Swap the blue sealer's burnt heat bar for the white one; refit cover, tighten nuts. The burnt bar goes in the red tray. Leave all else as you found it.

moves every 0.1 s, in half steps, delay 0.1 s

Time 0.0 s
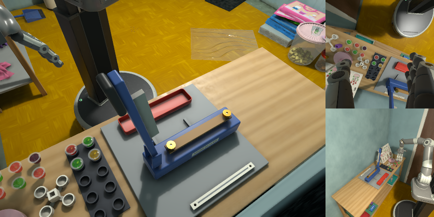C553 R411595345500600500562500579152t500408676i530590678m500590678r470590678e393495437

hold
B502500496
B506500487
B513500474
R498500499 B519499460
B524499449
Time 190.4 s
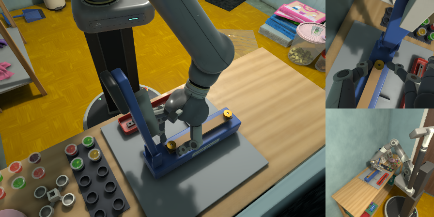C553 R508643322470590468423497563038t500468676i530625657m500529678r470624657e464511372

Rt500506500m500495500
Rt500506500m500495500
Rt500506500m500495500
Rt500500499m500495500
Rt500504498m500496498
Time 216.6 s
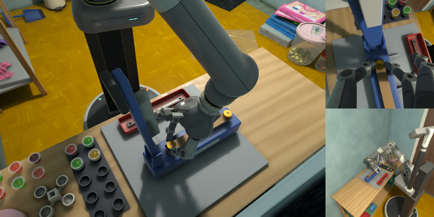C553 R508643321457590491474497597020t500477675i530594676m500520678r470601674e471520367

Rt500503499i500501500m500494498r500501500
Rt500499500m500501500
Rt500498500m500502500
Rt500497500m500503500r500499500
R500500500t500496500m500504500
Rt500494500i500514492m500506500r500508494
Rt500494500i500520488m500505500r500513491
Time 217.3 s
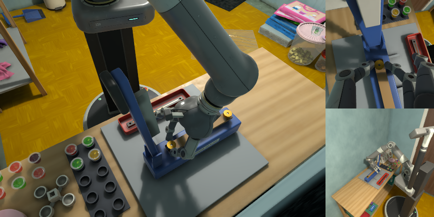C553 R508643322457590491475497597028t500473676i530595676m500524678r470601674e471520367

R500498500t500497500i500523485r500516490
Ri500516488m500502500r500515489
R500500500500498500500i500510492r500511491
R500500500500486500500i500506495r500507494
R499500502500474500500e489488503
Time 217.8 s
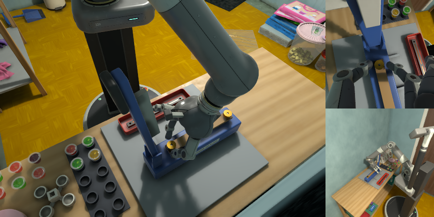C553 R508642322457590491474497597037t500468676i530621660m500529678r470621660e471520367

R498498503500468500500
R498500503500466500500i500501499
R499500502500468500500
R499500502500468500500
R499500502500468500500
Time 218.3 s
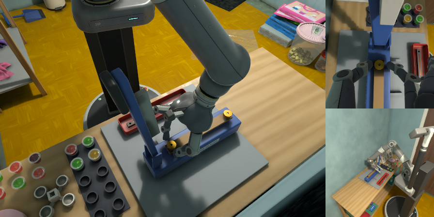C553 R508642322461590479448497585038t500468676i530624657m500529678r470624657e468516369

R498500503500468500500
R499498502500468500500
R499500502501470498500e480486506
R497500501501482498500
R497500501500494500500
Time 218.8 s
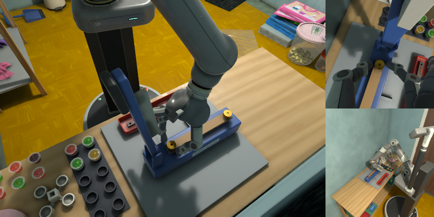C553 R508642322469590469425497566038t500468676i530624657m500529678r470624657e465511372

hold
hold
Rt500504500m500495500
Rm500494500
Rt500504500
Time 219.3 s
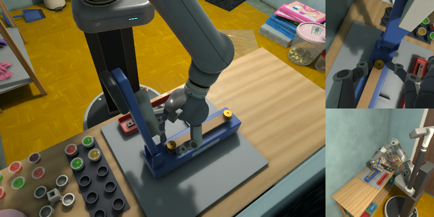C553 R508642322470590468423497563037t500469676i530624657m500528678r470624657e464511372

Rt500504500m500494500
Rt500504500m500494500
Rt500504500m500494500
Rt500502499m500496498
Rt500507498i500496503m500488495r500495504
